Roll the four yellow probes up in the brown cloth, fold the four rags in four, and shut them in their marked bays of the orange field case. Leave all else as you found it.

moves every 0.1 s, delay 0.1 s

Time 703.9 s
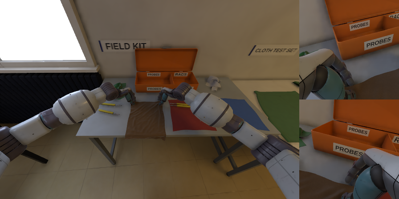C545 R519649395462593500500500600030t521533653i530583655m506584654e620610284 L467650395538593500500500400015t522459653i530424654m506423654e366596285 E500545

Lt500511500i500489500m500489500
Lm500491500
Lm500493500
hold
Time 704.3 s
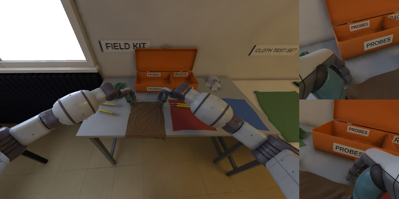C545 R519649395462593500500500600040t521528653i530588655m506588654e620610284 L467650395538593501500501400040t521471653i530412654m506410654e366596285 E500545

hold
R502496501500500499500t500499500i500501500m500501500 L499496501500500501500t500503500i500498500m499497500
R504491502500500498500e503491505 L496490502499500503500i500497500
R507483504500500496500t500496500i500503500m500503500 L492482503499501504500t500506500i500494500m500496500
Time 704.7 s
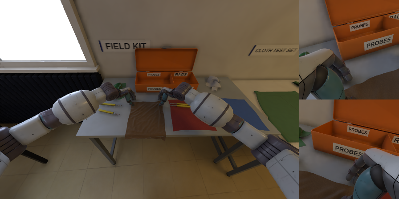C545 R520648395463593500500500600041t521528653i530589655m506589654e621610284 L467649395537593501500501400044t521473653i530411654m506406654e366596285 E500545

R511480504499500494500t500498500i500501500m500501500 L487479503500501506500t500503500i500497500m500500501e493482506
R520480502499500492500t500496500i500504500m500503500 L478480498500503508500t500505500i500495500m500498500
R529484499500500491500i500503500 L469482493500504509500i500498500m501500500
R535488495500500491500m500502500 L464487488501505509500t500506500i500495500m500496500
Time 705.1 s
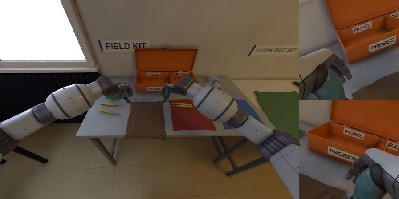C545 R527641396471596500500500600047t521524653i530592655m506592654e623604287 L459641395528596499497500400053t521478653i530405654m505404654e363589286 E500545

R536495492500500491500 L463493485501506509500t500502500i500499500m500499500
R537498491500500491500e520484491 L463495485500506509500t500504500i500496500m500496500
R537498492499500490500 L462495486500506509500t500501500i500499500m500499500
R537498492499500490500 L463495485500506509500t500504500i500496500m500496500
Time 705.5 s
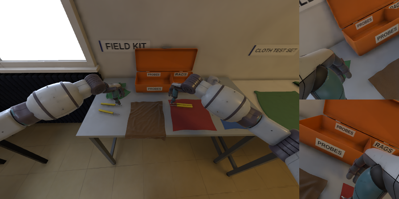C545 R542638393484599500500500600050t521523653i530593655m506593654e631598284 L444638390515599499490501401061t521483653i530401654m506401654e354582280 E500545

R535499491499500491500 L463496485500506509500t500501500i500499500m500499500e480480481
R532499492500500492500 L467495487500505507500t500504500i500496500m500496500
R528498494500500493500 L472495489500504506500t500501500i499499500m500499500
R521500495500500495500 L479498491500503505500t501504500i499496500m500496500
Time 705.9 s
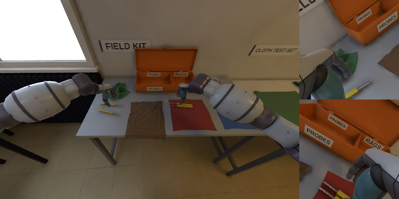C545 R556638390496600500500500600050t521523653i530593655m506593654e638593279 L429636384504600500482500402067t521486653i530398654m506398654e346575272 E500545

R514500497500500497500 L486499495500502504500t501507500i500493500m500494500
R507500499499500498500 L493499498t500510500i500490500m500491500
Lt500511500i500490500m500490500
L500500500500501500500t500511500i500490500m500489500
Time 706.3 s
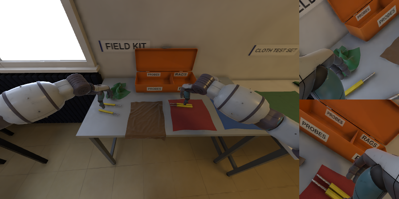C545 R562638389500600500500500600050t521523653i530593655m506593654e641591277 L423635382500600500480500402084t521494653i530389655m506390654e343572268 E500545

Lt500511500i500490500m500489500
L500500500500500500500t500508500i500492500m500492500
Li500496500
Lm500502500
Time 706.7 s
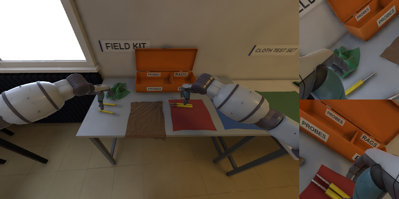C545 R562638389500600499500501600050t521523653i530593655m506593654e641591277 L423635382500600500479500402109t521507653i530377655m506378655e343572268 E500545

Lt500502500i497498500m500526495
Lt500504500i494495499m501550477
Lt500505499i493495498m502557452
Lt500504499m503538448
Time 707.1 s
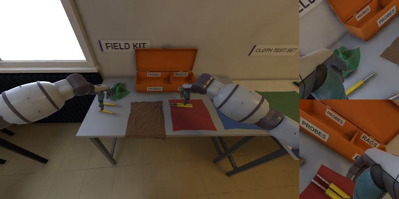C545 R562638389500600499500501600050t521523653i530593655m506593654e641591277 L423635382500600500479500402094t521511653i525372654m506419639e343572268 E500545

Lm502515471
hold
Lm500501494
hold
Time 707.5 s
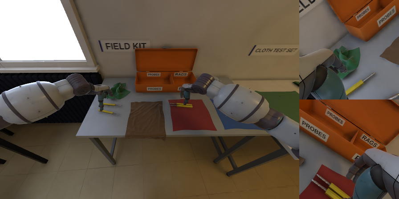C545 R562638389500600499500501600050t521523653i530593655m506593654e641591277 L424635382500600500479500402082t521513652i522376655m509445599e343572268 E500545

Ri500501500
Rt500493501i498508501m500492496
Rt500481502i496521502m501474479
Rt501473500i494526500m502463455
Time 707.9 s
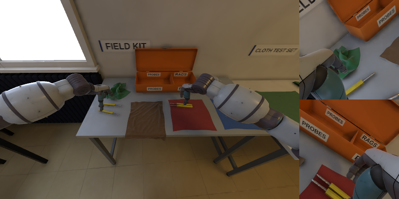C545 R562638389500600499500501600054t521519654i529599656m506587651e641591277 L424635382500600500479500402082t521513652i522376655m508446593e343572268 E500545

Rt501473498i494522498m502476454
Rt500482497i496515496m502489468
Rt500491498m501499485
Rm500499491
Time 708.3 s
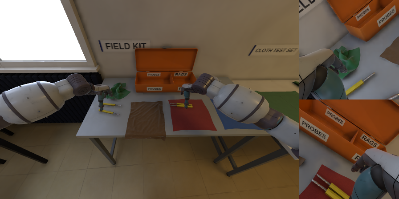C545 R562638389500600499500501600082t521488652i522626654m508555599e641591277 L424635382500600500479500402082t521513652i522376655m508446593e343572268 E500545

Rm500500495
hold
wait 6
R500502500t500501500i499500500 L500502500t500496501i499498499
R500503500501501500500t500504501i500498500 L499504499500499500500t500497501
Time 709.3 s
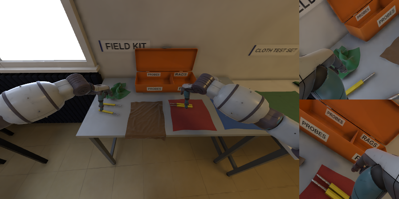C545 R562638389500600499500501600083t522486652i522626654m509554593e641591277 L424635382500600500479500402082t521513652i522376655m508446593e343572268 E500545

R500504499501502500500t500505501i500497500 L499505499t501500500i499495498
R500504499500502500500t500507502i500497501 L499505499500499500500t500499501i500496499
R500504500t500516502i500488503m500500497 L500505500500499500500t500501500i500494498
R500504500500501500500t500503500i500495500m500499500 L500505500500498500500t500499500i500497499
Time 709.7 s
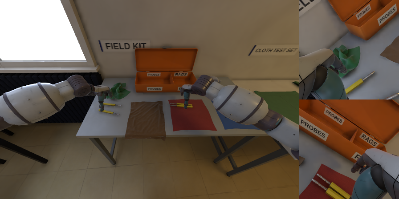C545 R562639389500600500502500600075t522493654i522623655m509554593e641592277 L423637382500600500480500402080t521511653i521376655m508446593e343573268 E500545

R500504500500502500500t500501499m500500501 L500505500t500501500i500497499
R500504500t500500499i500502498 L500505499500499500500t500499500i500497499
R500504500500502500500i500497499 L499505499500499500500
R500504499t499505500i499495500 L499504499
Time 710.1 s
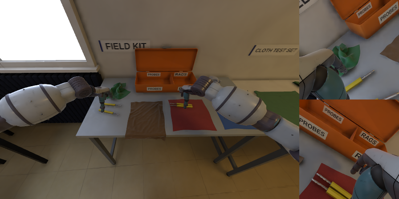C545 R562641389500600500504500600066t522499654i522617655m509554593e640593277 L423639382500600500482500402080t521511652i522376654m508446593e344574268 E500545

R500504499i499494500 L499504499500498500500
R500504500500501500500t500505499i500494500 L500505499i500498499
R500504500t500503500i500495500 L500505500500499500500
R500504500t500504500i500495500 L499505500500499500500t500499500i500498499
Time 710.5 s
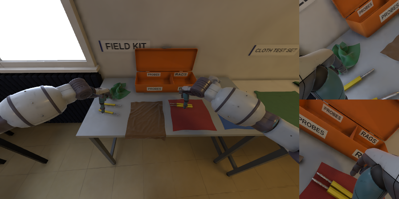C545 R562643388500600500506500600056t522505653i521609654m509554593e640594277 L423641381500600500484500401078t521510653i522378655m508446593e344574268 E500545

R501504500501501500500t500505500i500495498e501498500 L499505500
R500504500t500506500i500494496 L499505499500499500500i500496499
R500503500500501500500i501495494 L500505499500498500500
R500504499500501500500t500504496i501496492 L500504499t500499500
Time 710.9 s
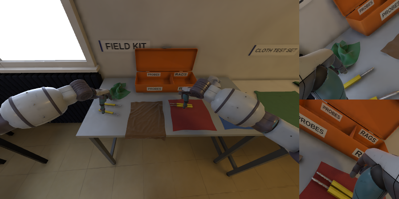C545 R562644389500600501507499600047t521511653i521601651m509554593e640593276 L423643381500600500486500401077t521509653i522378655m508446593e344575268 E500545

R500504499500501500500t500504494i501497493 L500505500500499500500
R500504499500501500500t500504493i501497493 L499504500500499500500i500501500
R500504500t500503495i501498495 L499505500i500501500
R500504500t501505491i501498495 L499505500500499500500t500499500
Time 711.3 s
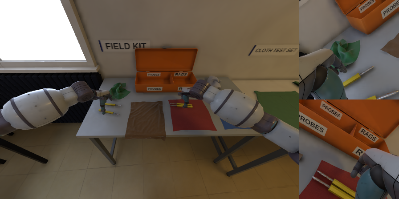C545 R562646388500600500509500600038t522516647i523596641m509554593e639594276 L422645381500600499488499401076t521508653i522377655m508446593e344576267 E500545

R500504500t502505490 L499505499500498500500
R500504500t501504497i501497499 L500505499i500501500
R500504500t500507501i501491497m500500497 L500505499501499500500
R500504500t501502496i501498497m500500499 L500505500500499500500t500499500
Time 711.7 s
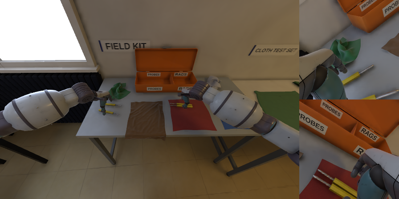C545 R562647388500600500509500600031t523522639i524593638m509554593e639595276 L422647381500600500489500401075t521507653i522378655m508446593e344577267 E500545

R500504500t501501499i499500500 L499504500500498500500
R500504500t501498496i500504500m500500502 L499504500
Rt500499497
L500501500
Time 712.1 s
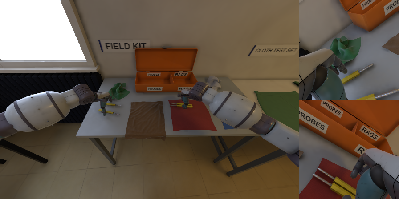C545 R562649388500600500509500600028t524524636i525592636m509554593e639596276 L422649381500600500491500400074t522506653i522378655m508446593e345578267 E500545

Rt500500498
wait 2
R500502500 L500501500i500501500
R501505500500501500500 L500502500t500499500
R501506500 L500503500
R500506500 L500503500t500498500i500501500
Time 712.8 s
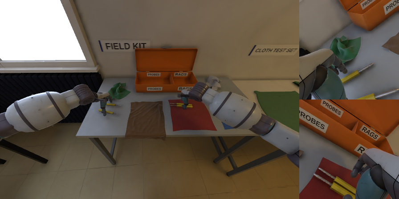C545 R562650388500600500509500600029t524524633i525592636m509554593e639596276 L422649381500600500491500400073t522506653i522379655m508446593e345578267 E500545

R500505500t500502500i500498499m500500499 L500503500e500498501
R500506500t500501500i500499499m500500499 L500503500i500502500
R501505501t500502500i500498499 L500502501t500499500
R500506500t500499500i500501500m500500501 L500502500
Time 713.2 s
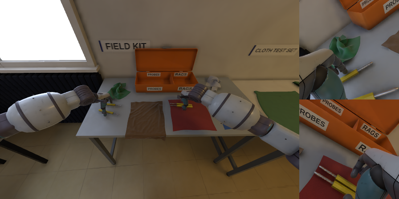C545 R562652388500600500510500600027t524525633i525591635m509554592e638597275 L422651381500600500491500400070t522504653i522380655m508446593e345578267 E500545

hold
L500501500
hold
hold
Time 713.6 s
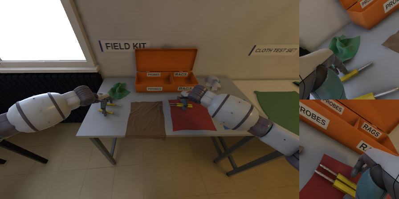C545 R562654388500600500510500600028t524525633i525592635m509554593e638598275 L422651381500600500491500400069t522503653i522381655m508446593e345578267 E500545

Lt500498500i500502500
Lt500496501i500503501
Lt500492501i500507501m500500496
L501499500501500501500t499497500i499502500m500500501
Lm500500501
L500500500500500500500t500496500i500503500m500500498
